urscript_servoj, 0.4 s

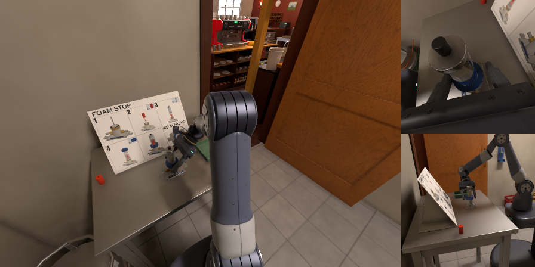R joints 15 33 90 -136 -83 -128, 466 52 64, -9 74 -67, 99 12 -1, 70. Torso joints 403. Camera 19 117 580, 70 -33 -63, -43 -91 0
servoj([0.2597, 0.5759, 1.5658, -2.3689, -1.4435, -2.2284])
rq_move(92)
set_torso([0.403])

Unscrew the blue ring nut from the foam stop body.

servoj([0.2431, 0.2887, 1.9859, -2.0029, -0.8277, -1.9324])
